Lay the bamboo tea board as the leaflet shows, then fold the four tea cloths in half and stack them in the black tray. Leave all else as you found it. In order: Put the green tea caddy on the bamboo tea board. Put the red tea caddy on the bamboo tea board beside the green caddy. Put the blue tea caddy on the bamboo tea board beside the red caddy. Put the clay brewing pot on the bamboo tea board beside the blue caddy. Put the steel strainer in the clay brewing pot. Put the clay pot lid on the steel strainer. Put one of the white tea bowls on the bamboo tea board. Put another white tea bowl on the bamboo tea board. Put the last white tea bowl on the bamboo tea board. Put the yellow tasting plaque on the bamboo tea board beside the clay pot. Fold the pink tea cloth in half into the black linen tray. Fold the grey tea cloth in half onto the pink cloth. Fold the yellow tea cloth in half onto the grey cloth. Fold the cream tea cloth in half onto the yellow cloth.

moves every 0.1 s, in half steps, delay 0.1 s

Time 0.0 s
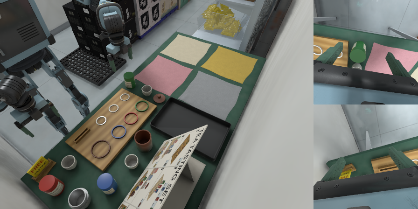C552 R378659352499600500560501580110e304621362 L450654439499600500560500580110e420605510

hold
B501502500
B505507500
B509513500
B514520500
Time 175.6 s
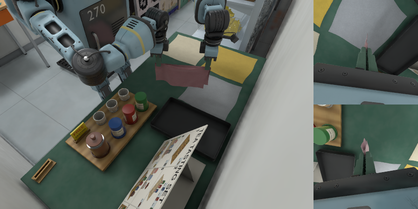C552 R498640421500600500517500598003e443596367 L551641413501600499481499402002e536581489

L500500500
hold
hold
hold
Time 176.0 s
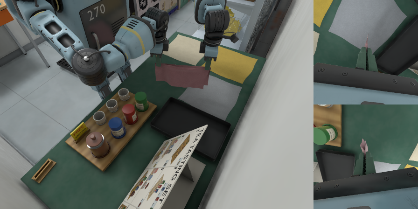C552 R498640421500600500517500598003e443596367 L551641412501600499481500402002e536582489

hold
R500498500 L500498500
L500496500e508494501
R500498500e509508493 Le517498504
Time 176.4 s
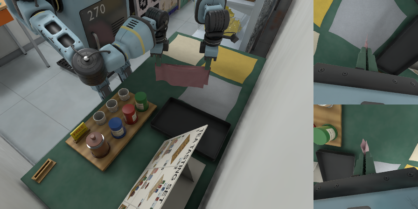C552 R498640421500600500517500598003e443596367 L551640413501600499481499402002e536581489

R500498500e515516490 L500498500e521510503
Re517520490 Le525514505
Re521524489 Le527516505
Re523528489 Le529522504
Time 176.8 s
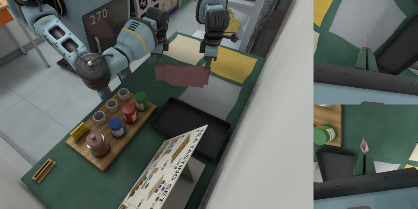C552 R498640421500600500517500598003e446599366 L551640412501600499481500402002e540583489

R500496500e527532489 Le529526502
Re527534491 Le529528502
Re529538492 Le526530501
Re530536494 Le524532499
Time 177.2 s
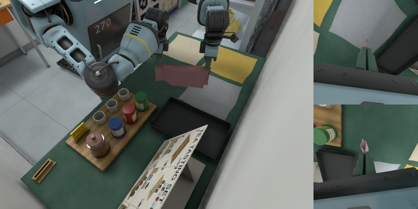C552 R498640421500600500517500598003e451606363 L551640413500600499481499402002e546589490

R500498500e528536497 L500498500e520532498
Re526534499 Le518530498
R500500500e526526497 L500498500e516530496
Re525516493 Le513530494
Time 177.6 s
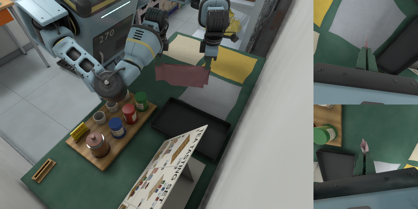C552 R498640421500600500517500598003e457614362 L551640413501600499481499402002e551596490

R500500500e523510491 L500500500e511530495
Re519506492 Le509528495
R498502500e517506492 Le507526493
Re513504494 L500502500e505522495
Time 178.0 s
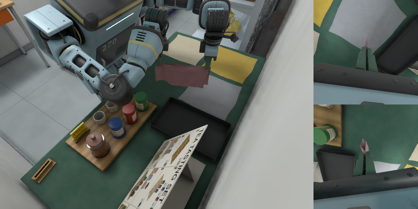C552 R498640421500600500517500598003e462617361 L551640413501600499481499402002e553602488

Re512504497 Le505518495
Re508502497 Le503512496
R500502500e506504497 L500504500e501512496
Re504502498 Le502508498
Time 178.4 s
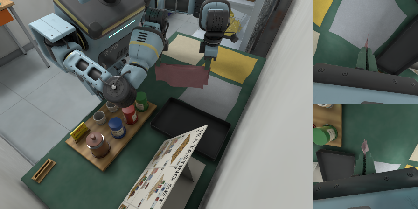C552 R497640421500600500517500598003e465618360 L551640413501600499481500402002e555606487

R500504500
hold
hold
hold
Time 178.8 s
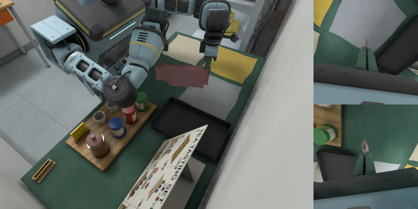C552 R498640421500600500517500598003e465618359 L551640412501600499481499402002e555607487

hold
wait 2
B501500498
B504501488
B510501470
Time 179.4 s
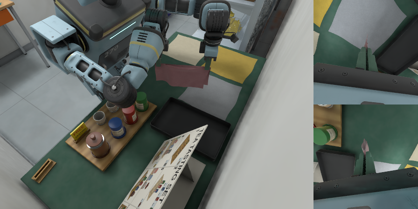C552 R497640420500600500518500598003e465618359 L551640412501600499480500402002e555607487

B515501453
B518502444
B519502444
B516502452
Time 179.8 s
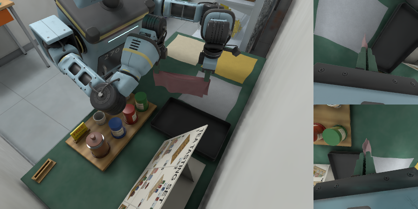C552 R495640407500600500532500595003e456618352 L547641391500600500467500406002e560607468

B510501469
hold
hold
hold
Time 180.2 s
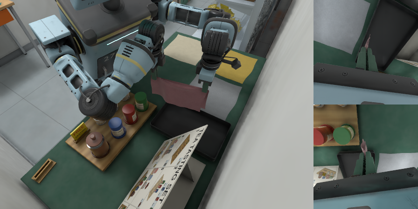C552 R493640399500600501539499592003e448618347 L544641379500600500460500409002e563607451

hold
hold
hold
hold
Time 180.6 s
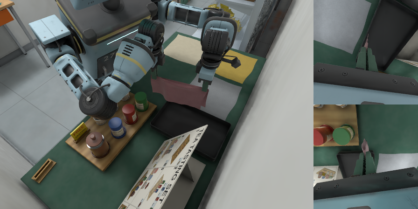C552 R493640400500600500538500592003e448618347 L544641380500600499460500408002e563607452

hold
hold
hold
hold
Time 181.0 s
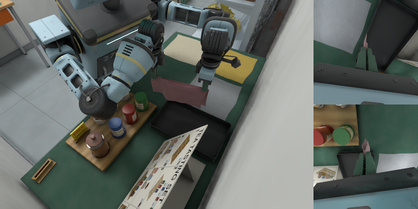C552 R493640400500600500538500592003e448618347 L544640380500600499460500408002e563607452

hold
hold
hold
hold
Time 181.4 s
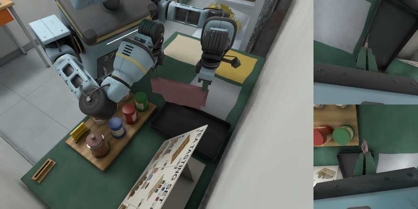C552 R493640400500600500538500592003e448618347 L544640380500600499460500408002e563607452

hold
R503500496498502500500e498490496 L499500494
R505502489496504500500e495482495 L500502488498502500500e500488496
R508502483496504500500e495478493 L503504477496504500500e495482495
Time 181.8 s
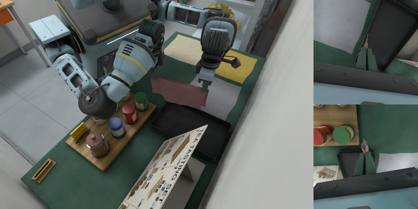C552 R493640399500600499539501592003e448617347 L544641379500600499460499408002e563607452

R509504479494506501500e493476491 L506504469492506501500e495488493
R512506470492508501500e488468487 L507506459490508501500
R516508464488508501500e491460491 L508506451488508501500
R517508458488508501500e491456493 L509508440488510501500
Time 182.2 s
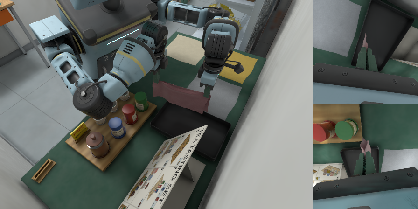C552 R496642394499600494544506590003e446612345 L545642372499600494456494411002e562605450

R520508453486510502500e491454493 L510508434486510502500
R520510451486512504500e494454497 L510512432484512504500
R520508453486512504500e498454502 L512508432484512504500
R521508455486510502500e499456504 L512506438486510502500
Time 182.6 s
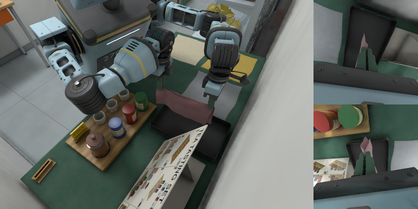C552 R500643384496599484550516585003e444602344 L547644358496599484449484416002e557606443

R517508462488508501500e501464506 L507508447488508501500e474514471
R514506468490506501500e503470506 L506506455488506503500e479514476
R511506474492506503500e503478506 L506508465492506503500
R508500481494504501500e503482506 L505498473494504501500
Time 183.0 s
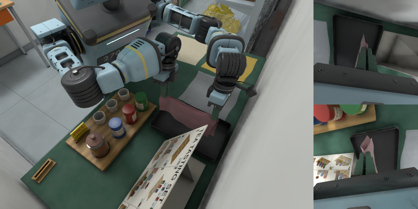C552 R503645376493597477554523581003e444595345 L549645347492597476445476420002e551608436

R504502487496502500500e500484504 L502502486498504500500
L503504494
L501504496504506503500
hold
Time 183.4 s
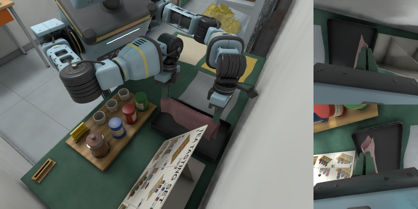C552 R504645374492596475555525579003e445591346 L549645344494596471445473421002e550607435

hold
R502500498500502502500
hold
R502502498500500500500
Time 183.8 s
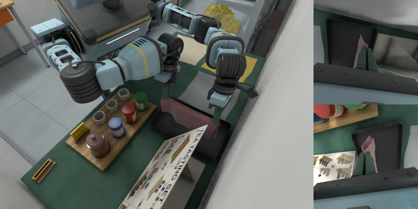C552 R504645374491596475556526579003e445591346 L549645344494595471445472421002e551608436

hold
hold
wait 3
R500502498 L500504502506504499500
R500504498 L499506504501502494500
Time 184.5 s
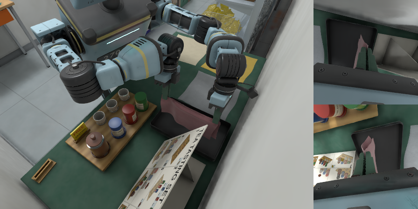C552 R504645374492596475555525579003e445591346 L549645344494595471445472421002e551608436

R496506499 L495506505497500490500
R494504503498502498500 L493504505492496487500
R495504505 L495504505490494487500
R496504502 L496504502493496489500
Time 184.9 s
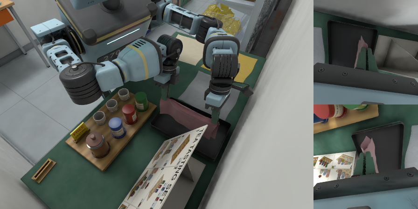C552 R503646374492596474556526579003e444592345 L548646345502595468443475422002e552608437

R498502500 L500502502495498493500
hold
L498500500500500500500
hold
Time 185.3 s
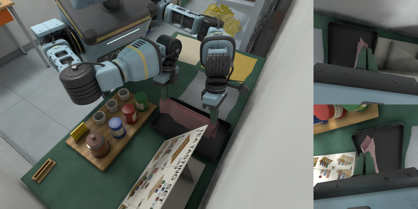C552 R503647374492596474556526579003e444592345 L548647345507593465443475421002e554609440

hold
hold
hold
hold
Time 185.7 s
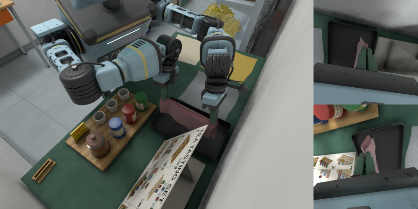C552 R503647374492596474556526579003e444592345 L548647345506594466444475421002e554609439

hold
hold
hold
hold
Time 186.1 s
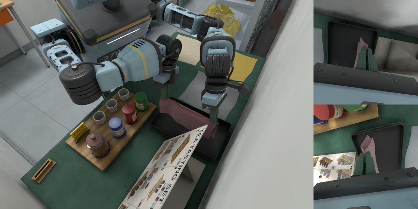C552 R503647374492596474556526579003e444592345 L548647345506594466444475421002e554609439

R496500499498498500500 L498502496498500500500
R493502495496496500500 L495504491496500502500
R490502487492498503500e496486500 L490504483495500505500
R488502481491500505500e496480502 L487502479493500507500
R483504476489500507500e494474503 L485504476489500507500
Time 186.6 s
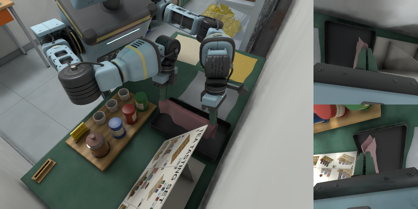C552 R502647373492595471555529579003e444591345 L546647343505593463444472422002e553610439

R480506470487500510500e494476503 L482506472487500508500
R480504470487500510500 L480506470485500508500
R482506472489500507500e496484502 L482506472487500508500
R487508477489500505500e499478506 L487508477489500507500
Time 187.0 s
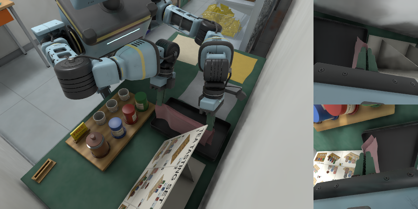C552 R498648367486592463553538576003e443586345 L543648337500589455446462425002e552613437

R490510487491500505500e503484508 L490510487493500505500
R496514497e507494507 L496516497494500503500
R500518502 L502518502
R505518507 L507518505
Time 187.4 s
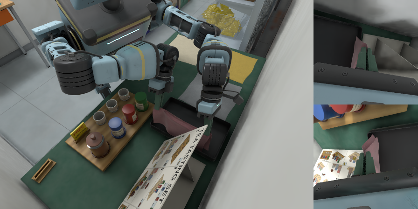C552 R496650364483589457551545573003e443583346 L540650334496587450448456427002e552616437

R507520511 L507518509
R508518513 L508518513
R510516513 L510518515502500500500
R510514513 L510516515
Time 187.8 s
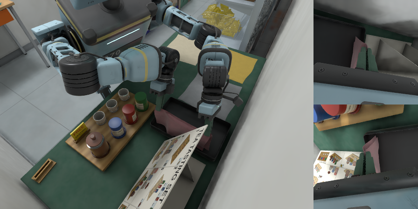C552 R497654366483589457551545573003e445585348 L542654336496586450448455427002e553618440

R508516513 L508514513
R508516515502500500500 L510516513
R510516515 L510516513
R510514513 L508514513
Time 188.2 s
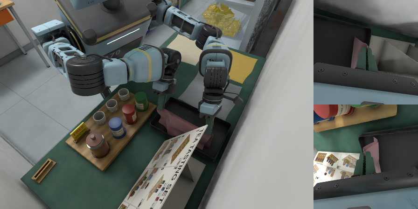C552 R499658369483589458551544574003e448588349 L544658339496587451448456427002e555620442

R507512511 L507512511502500498500
R505508507 L507508507
R502504504 L502504504
R500502502 L500502502
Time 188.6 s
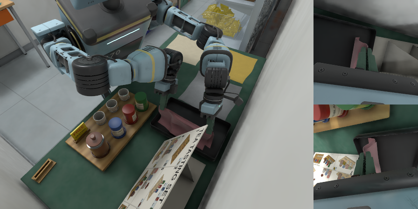C552 R501660371483589458551544574003e451590351 L545660341497587451447457427002e556622444

hold
hold
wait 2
R500500502502502498500 L502500502
R502502504 L505502505
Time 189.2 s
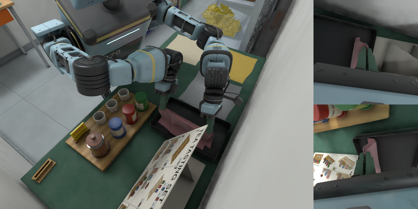C552 R501660372483589458551544574003e451590351 L546661342497587451447457427002e557622445

R503506506 L507506507
R505510509 L507510509
R507512511 L507514511
R510514513 L510516513
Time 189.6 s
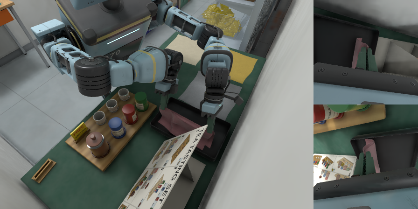C552 R502662373484590459552543574003e451591351 L547662343497587451447457427002e558623446

R510516513 L510516513
R508516513 L510514513
R508516515 L510516513
R508516515 L508516513
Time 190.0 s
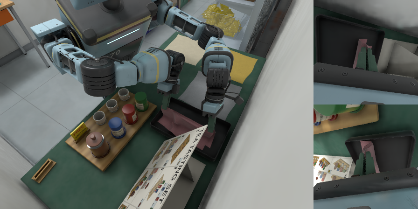C552 R504665376484590459552543574003e454593353 L549665346497587451447457427002e559625449

R510516513 L508516513
R510514513 L510514513498500500500
R510514515 L510516513
R508516515 L510516515
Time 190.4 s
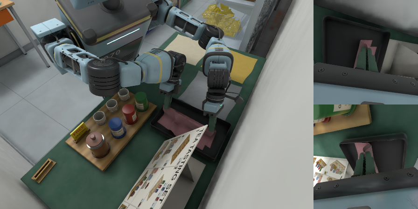C552 R506669379484590459552543574003e457596356 L551669349497587451447457427002e561627452

R508516513e514506514 L510516513
R508516513e514504516 L508516513e508502515
R508514513498500502500 L508516513
R510516513 L510514513498500502500
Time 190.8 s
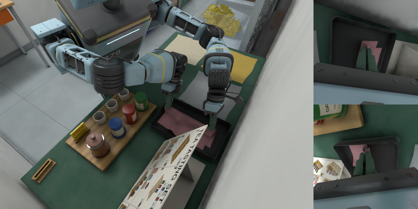C552 R508672382484590459552543574003e460597358 L552672352497587451447457427002e562628456

R510516513 L510516513
R508514513 L507516511
R505514511498500500500 L507516511
R505512509 L505512509
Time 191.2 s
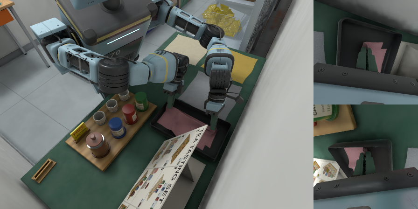C552 R509675385483589458552544573003e463600361 L554676355496587450448456427002e563630459

R505508505 L505508505
R502506504 L502504504498500500500
L502502502
hold
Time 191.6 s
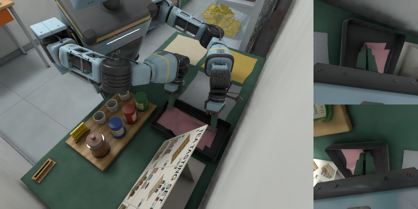C552 R510677386483589458552545573003e464601363 L555677356496586449448455428002e564631461

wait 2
R500500502 L500502502
R502500504 L502502504
R505500507 L505502507
R505500509 L505500509
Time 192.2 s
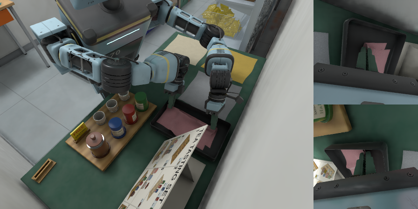C552 R510677386483589458552545573003e464601364 L555677356496586449448455428002e564631461

R505500509 L505500507
L502500504
R502500502 L502500502
L502500502502500500500
